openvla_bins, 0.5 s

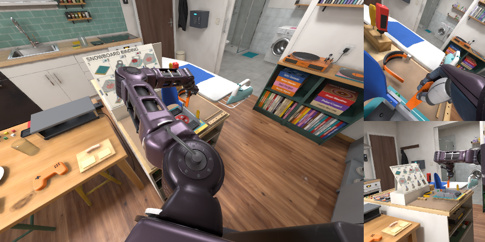R 40 -159 749, -19 56 80, 67 -52 52, 0, tips 13 32 105, 20 46 105, 5 43 106, -8 36 47, -18 35 43. Base. Head -78 46. Camera 607, 0 -69 -72

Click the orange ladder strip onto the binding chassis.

127 133 133 126 126 124 1 128 129 128 128 128 128 128 129 128 128 128 128 128 128 128 128 128 128 128 128
